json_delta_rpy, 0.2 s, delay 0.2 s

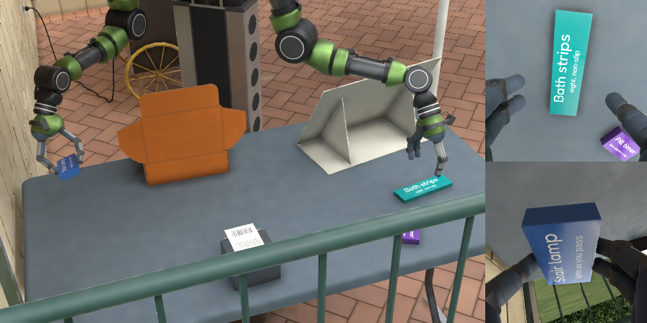R 512 -171 901, 26 56 -79, -69 68 25, 49, tips 0 -33 145, 12 33 147, -12 33 147. L 98 727 837, 0 0 -100, 65 76 0, 82, tips 0 50 146, 12 -49 147, -12 -49 147. Base. Camera 1626 885 1876, -75 -35 -57, -39 92 -5

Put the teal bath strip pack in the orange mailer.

{"right": {"grip": 0.27, "index": {"index_x": 0.0, "index_y": -0.2, "index_z": -1.0}}, "left": {"position": {"x": 0.0, "y": 0.1, "z": -15.5}, "grip": 0.59, "thumb": {"thumb_x": 0.0, "thumb_y": -3.5, "thumb_z": 0.1}, "index": {"index_x": 0.0, "index_y": 4.1, "index_z": 0.1}, "middle": {"middle_x": 0.0, "middle_y": 4.3, "middle_z": 0.0}}}
